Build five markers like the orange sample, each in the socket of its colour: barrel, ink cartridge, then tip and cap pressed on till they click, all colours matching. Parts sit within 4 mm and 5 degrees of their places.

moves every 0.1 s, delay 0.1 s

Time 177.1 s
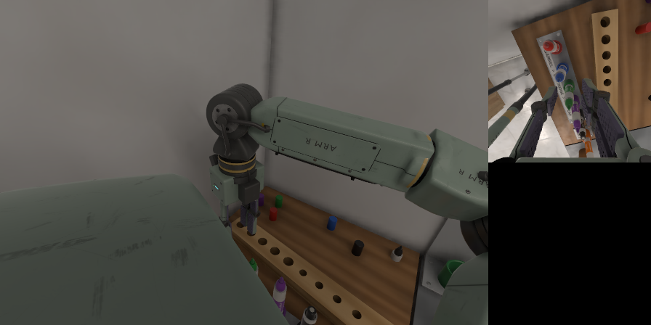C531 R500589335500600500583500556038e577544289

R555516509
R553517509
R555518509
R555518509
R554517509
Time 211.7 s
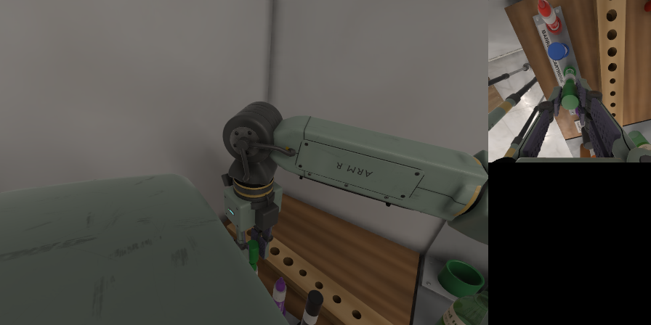C531 R504594323500600500583500556023e583545282

R500520500
R500517500
R500514500
R501512499
R501515500
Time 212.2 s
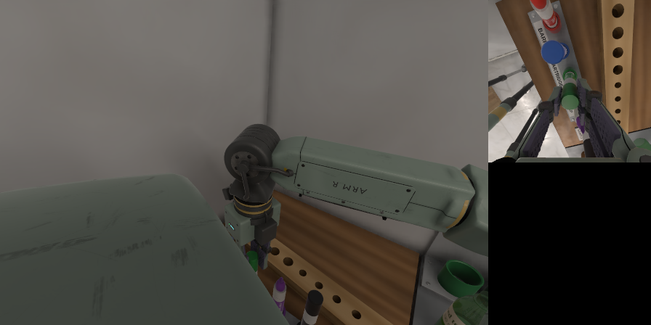C531 R504601324500600500583499556023e585549283

Re503510502
R501513500
R501507500
R501502500
R501501500
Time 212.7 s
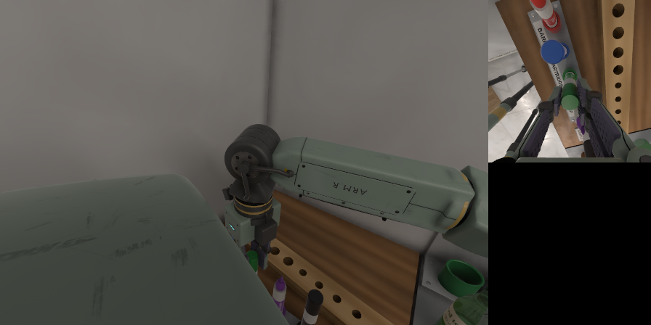C531 R504601324500600500583500556023e585549283

R501501500500500500500
hold
hold
R500501500500500500516
hold
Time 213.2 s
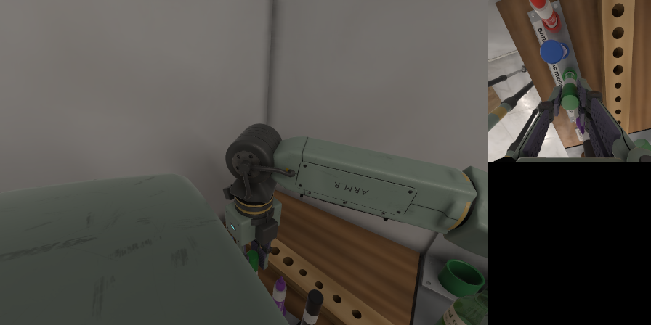C531 R504601324500600500583500556023e585549283

hold
hold
hold
hold
R500493500
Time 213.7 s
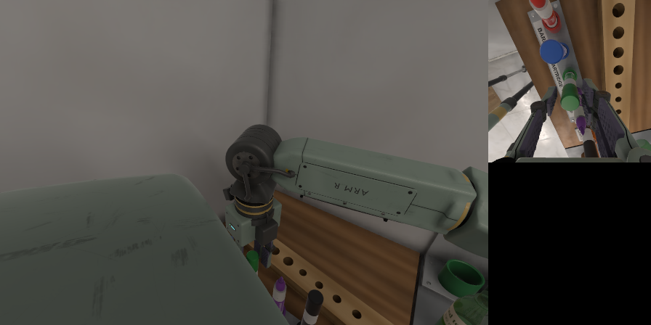C531 R504601324500600500583500556039e585549283

R500481500
R501468501
R501456505
R505462517
R510486535
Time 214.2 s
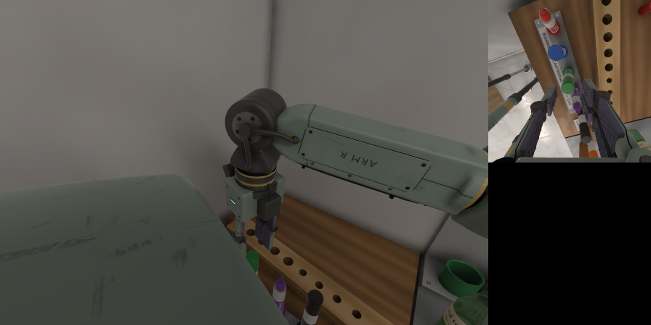C531 R505586325500600501583500556039e583544282

R514510547
R514523550
R513528547
R513530546
R514532547
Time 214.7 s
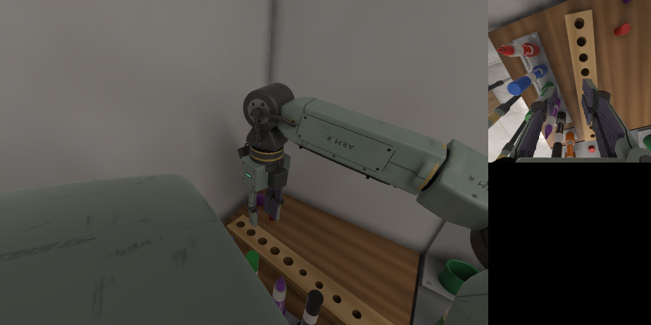C531 R513594351499600499583501556039e578550291

R514532547
R513530546
R513530546
R514531547
R514532547
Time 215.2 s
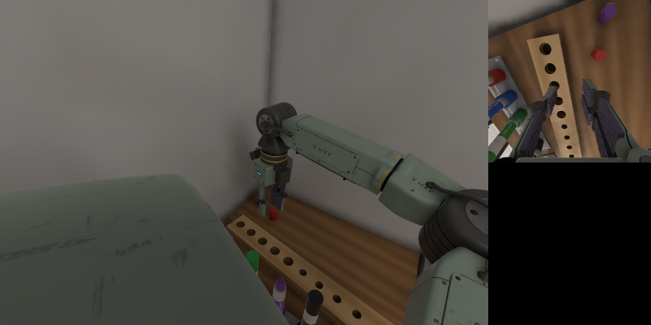C531 R520610376499600499583501556039e571559302

R512528542
R509523534
R506515523
R503507510
hold
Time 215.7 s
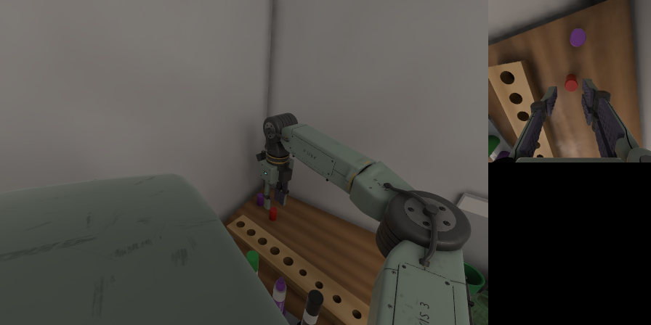C531 R524620390499600500583501556039e564566309

hold
hold
R500510501
R500520501
R499526500
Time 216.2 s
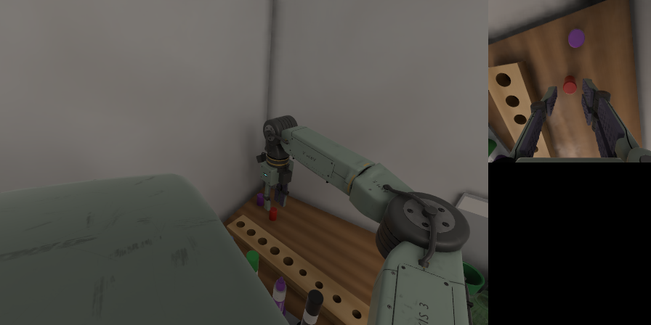C531 R525624391500600500583500556039e565568310

R500524500500500500493
R500519500
R500512500
R500506500
R500502500
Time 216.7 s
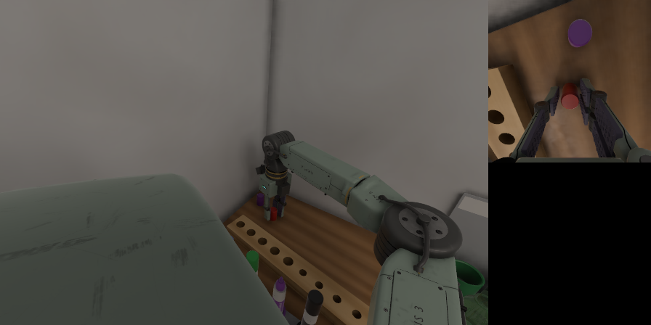C531 R524633391500600500583500556032e565572310

hold
R499500500500500500482
hold
R500500500
hold
hold
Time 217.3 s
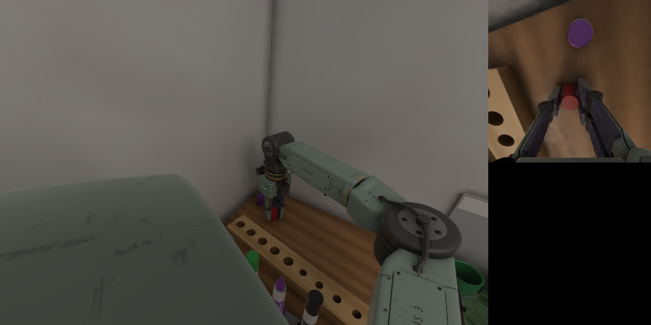C531 R524633391500600500583500556024e565572310

hold
hold
hold
R500498499
R497489497
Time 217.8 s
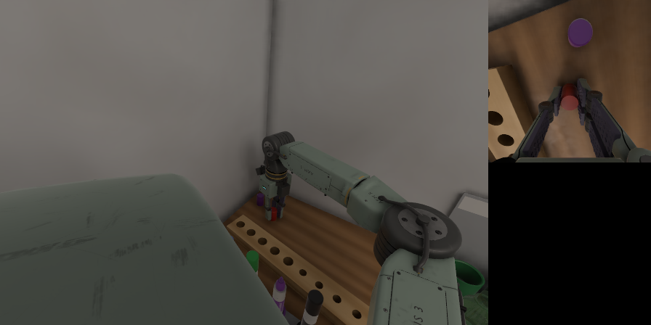C531 R524633391500600500583500556023e565572310

R493478493
R485470484
R477467475e504485495
R472467470
R471467470
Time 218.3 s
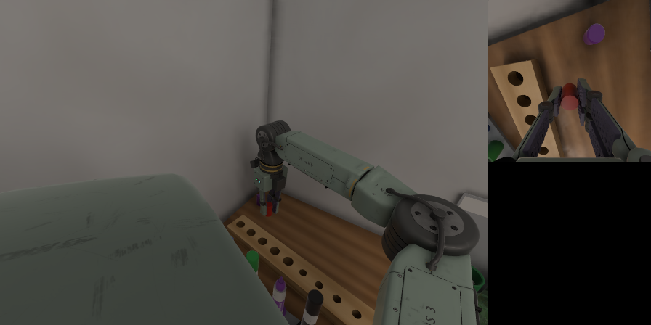C531 R518621384500600501583500556023e567566308

R471467470
R471467470
R470466468
R470467469
R471467470
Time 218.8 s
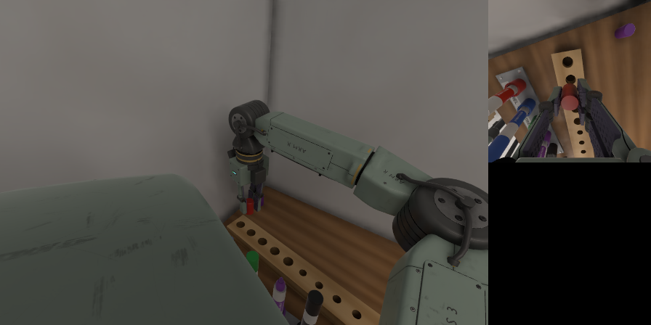C531 R502604368500600501583499556023e566555305

R471467470
R470467469
R470470469
R471482469
R473497471
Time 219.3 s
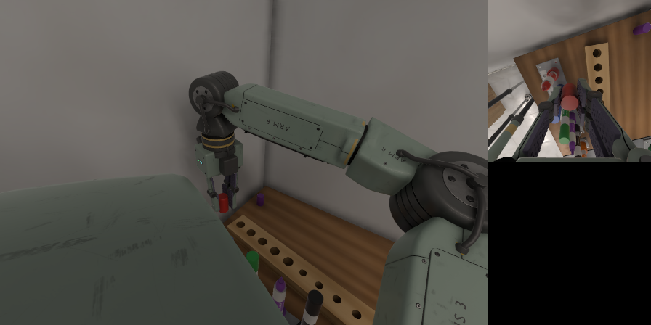C531 R487586352500600501583500556023e561545304

R483513483
R494522494
R499518500
hold
R500500500
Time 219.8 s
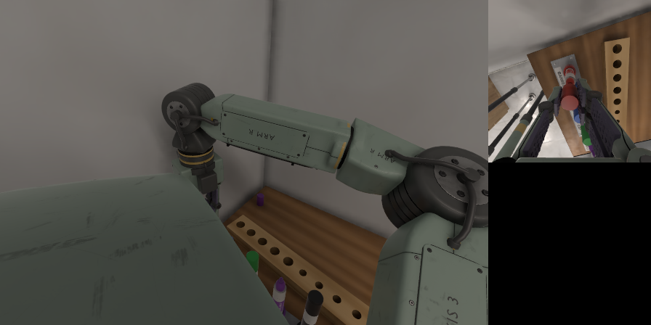C531 R479591343500600500583500556023e559545305

hold
R501502500
R501509501
R501517501
R500521500
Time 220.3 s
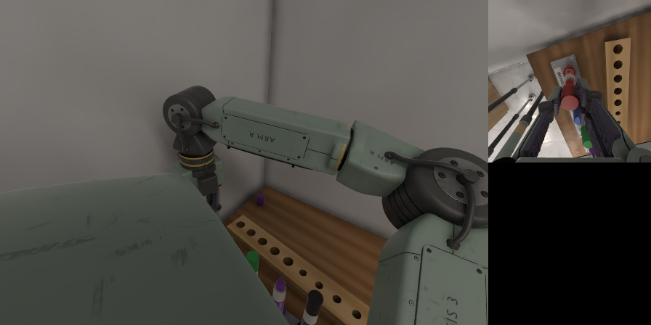C531 R479594344500600500583500556023e560546305

R500520500
R500517500
R500514500
R500512500
R501514500
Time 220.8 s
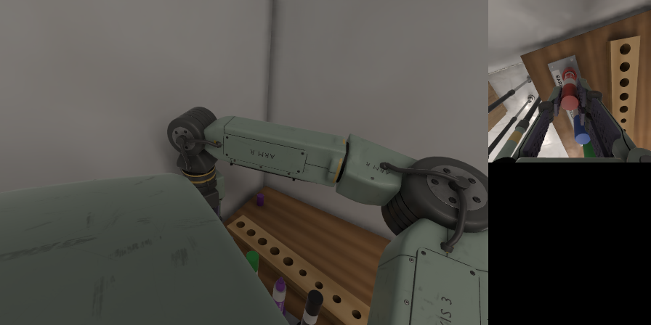C531 R479601344500600501583500556023e561549306

R501515500
R501514500
R501509500499500500500
R501503500
R501502500
R500502500
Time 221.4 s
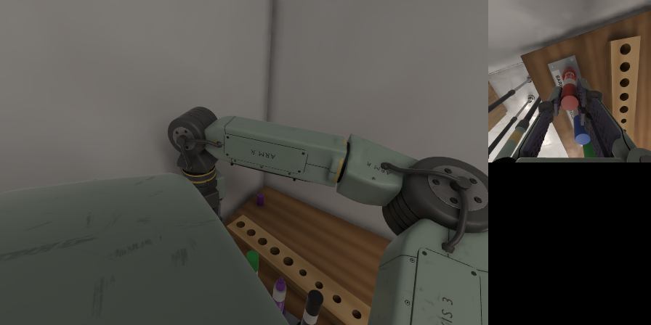C531 R479601344500600500583500556023e561549306

hold
hold
hold
R501502500500500500516
hold
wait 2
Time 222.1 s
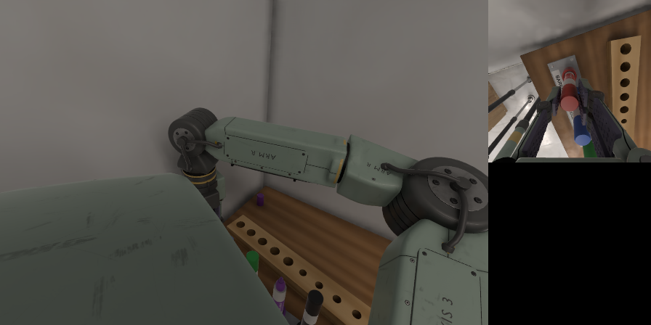C531 R479602344500600500583500556034e561549306

hold
hold
R500494500
R500483500e497496500
R500469501
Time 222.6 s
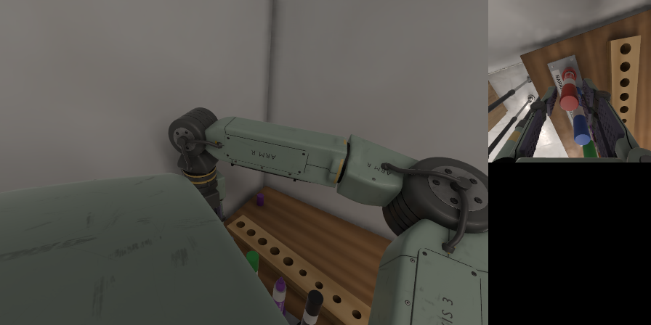C531 R479600344500600500583500556039e561548306

R500457502
R506462511501504500500
R515478527502511500500
R521498539503515500500
R523512543503517501500
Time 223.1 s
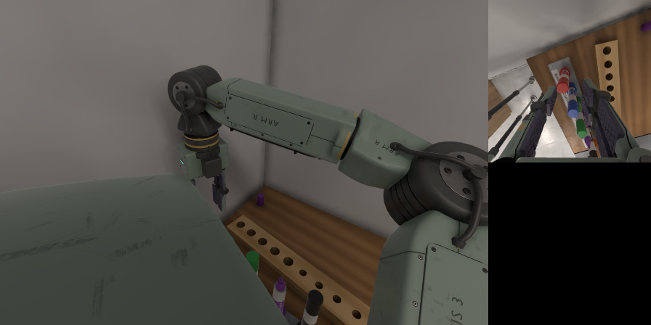C531 R482584349500600502587500550039e559542304

R523521542503517501500
R524524542504516500500
R523525542504516500500
R522525542504516500500
R522525541504516500500
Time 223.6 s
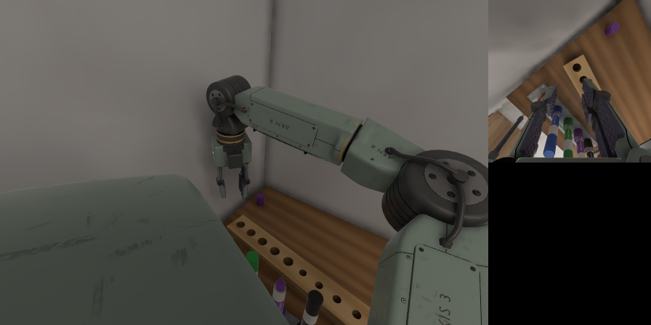C531 R495593372500600507598499521039e559547306

R522526542504516500500
R523526542505516501500
R522526541505516501500
R522525540504516500500
R522526541504516500500
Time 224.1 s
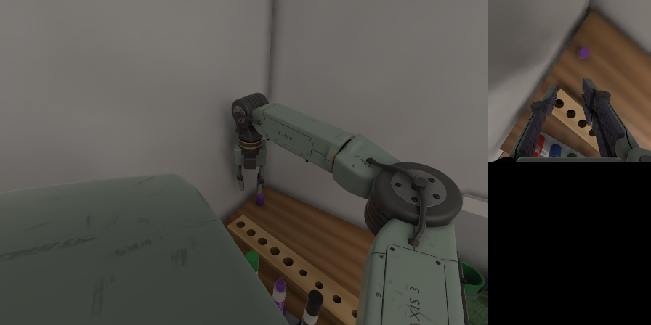C531 R507606394502599513600499492039e556554311

R518526534504513500500
R512526522503508500500
R505519510502504500500
R502510504
hold
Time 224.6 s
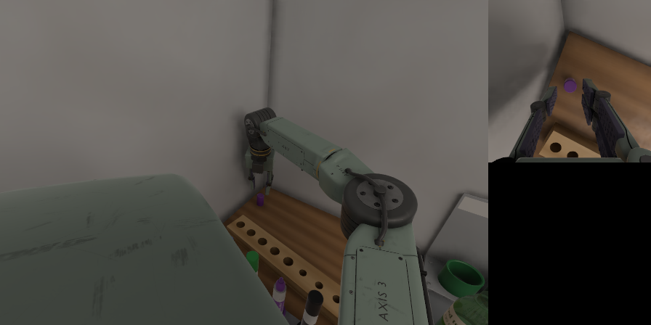C531 R515619408504599516596500472039e551562316

hold
hold
hold
R499510500
R499520501
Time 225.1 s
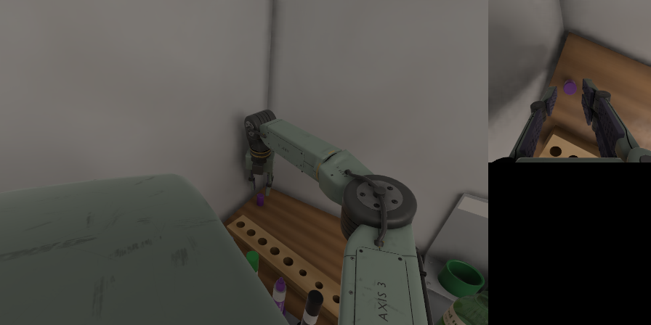C531 R515620408505598517596500472039e551563316

R500526501
R500524501500500500493
R500518500
R500512500
R500505500
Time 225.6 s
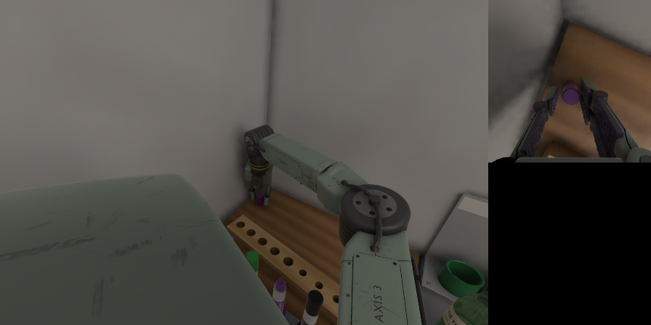C531 R515631408505599517596500472032e551568317

hold
R500500500
R500500500500500500482
hold
hold
hold
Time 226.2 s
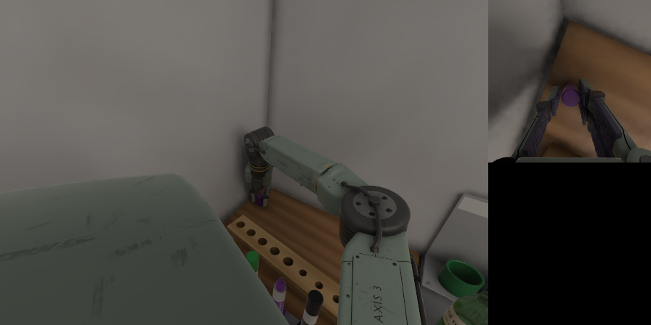C531 R515632408505598517596500472024e552569317

hold
hold
R500498500
R500487499
R501476495
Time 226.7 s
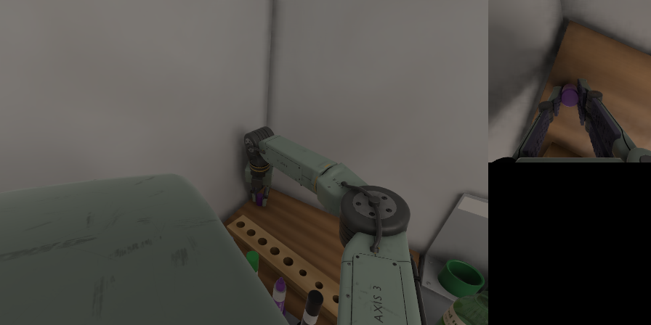C531 R515631408505598517596500472023e552568317

R501470479
R501470463
R502472454
R502474450
R501476450e529483473
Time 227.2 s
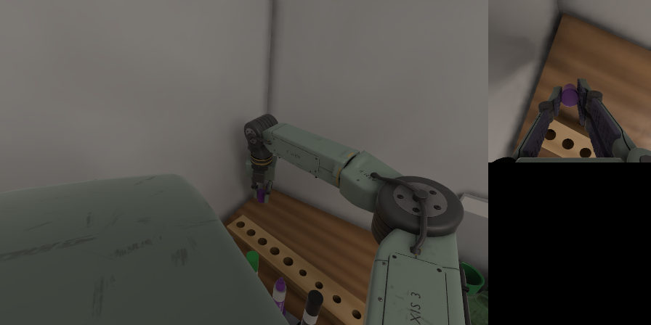C531 R516616392505598518596500472023e566556306

R501476450e526483472
R501476448e525490474
R501476449e524497476
R502476450e521495475
R502476450e518489473
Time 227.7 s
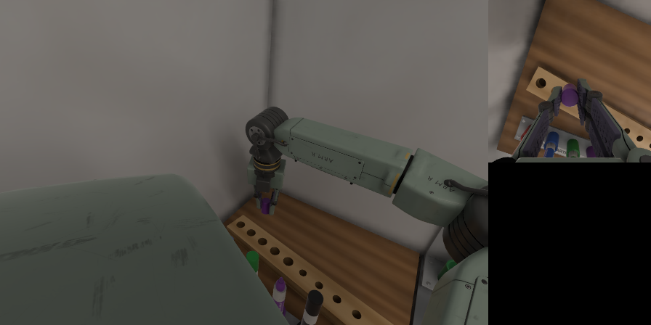C531 R516605368505598518596500472023e577551294

R501476449e516489473
R501476449e517501478
R501476450e515503480
R502476450e513497477
R502476450e511491474
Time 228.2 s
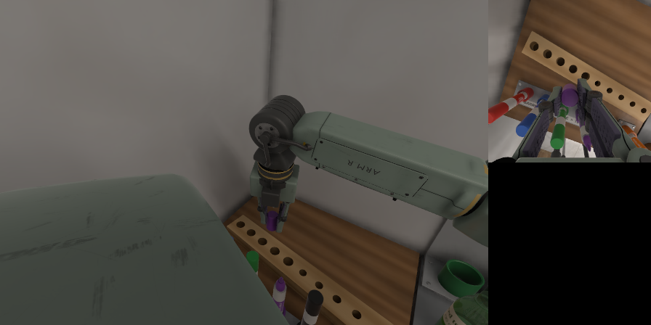C531 R516590339505598518596500472023e588548277

R501478449e510491473
R501488450e510496475
R501501456e510502479
R501515472e508507487
R500523489499500500500e506510496
